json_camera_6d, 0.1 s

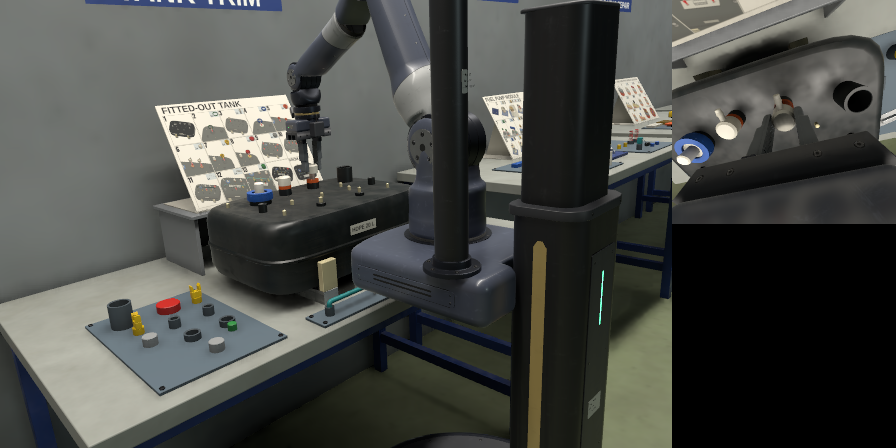R -63 -149 1349, 7 96 27, 73 -23 64, 30. Base. Camera 447, -7 -96 -26
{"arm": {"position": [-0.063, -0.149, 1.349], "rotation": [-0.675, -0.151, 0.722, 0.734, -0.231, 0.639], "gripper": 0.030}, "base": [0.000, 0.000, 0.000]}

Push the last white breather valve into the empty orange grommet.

{"arm": {"position": [-0.062, -0.136, 1.351], "rotation": [-0.673, -0.150, 0.724, 0.736, -0.232, 0.636], "gripper": 0.000}, "base": [0.000, 0.000, 0.000]}
